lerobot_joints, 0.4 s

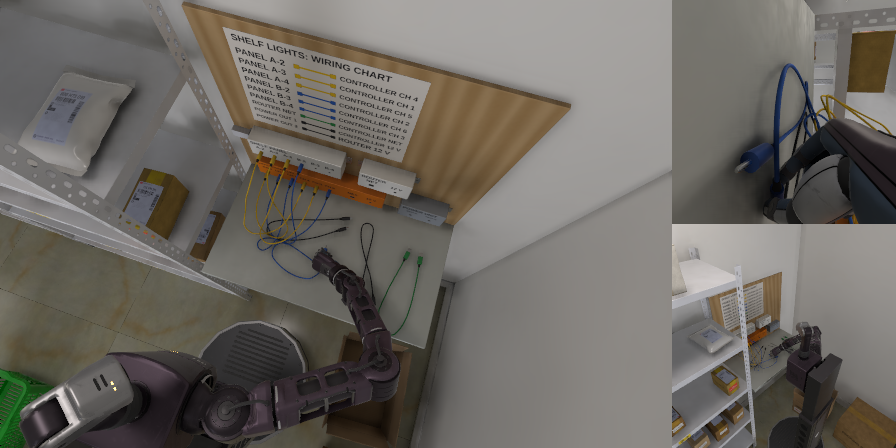R joints 74 62 -113 94 -3 17 14, 508 -199 860, 69 15 -71, -15 99 7, 4, tips 11 27 104, 13 50 106, 6 37 56, -9 34 51, -18 34 46. Torso joints 696. Base. Camera 250 -314 1977, 31 10 -94, 31 -95 1
{"j1.pos": 73.7, "j2.pos": 62.0, "j3.pos": -112.8, "j4.pos": 93.9, "j5.pos": -2.6, "j6.pos": 16.9, "j7.pos": 13.6, "grip.pos": 5, "thumb_x.pos": 10.8, "thumb_y.pos": 26.5, "thumb_z.pos": 104.4, "index_x.pos": 13.3, "index_y.pos": 49.7, "index_z.pos": 105.8, "middle_x.pos": 5.6, "middle_y.pos": 37.0, "middle_z.pos": 55.9, "ring_x.pos": -8.6, "ring_y.pos": 34.2, "ring_z.pos": 50.6, "little_x.pos": -18.0, "little_y.pos": 34.1, "little_z.pos": 45.7, "t1.pos": 696.1, "forward.pos": 0.0, "left.pos": 0.0, "turn_left.pos": 0.0}

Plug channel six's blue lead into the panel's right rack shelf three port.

{"j1.pos": 73.6, "j2.pos": 62.0, "j3.pos": -112.8, "j4.pos": 93.8, "j5.pos": -2.6, "j6.pos": 16.9, "j7.pos": 13.6, "grip.pos": 14, "thumb_x.pos": 13.2, "thumb_y.pos": 21.1, "thumb_z.pos": 104.2, "index_x.pos": 12.8, "index_y.pos": 56.3, "index_z.pos": 104.8, "middle_x.pos": 5.6, "middle_y.pos": 35.9, "middle_z.pos": 59.4, "ring_x.pos": -8.6, "ring_y.pos": 34.2, "ring_z.pos": 53.1, "little_x.pos": -18.0, "little_y.pos": 33.6, "little_z.pos": 46.7, "t1.pos": 696.1, "forward.pos": 0.0, "left.pos": 0.0, "turn_left.pos": 0.0}
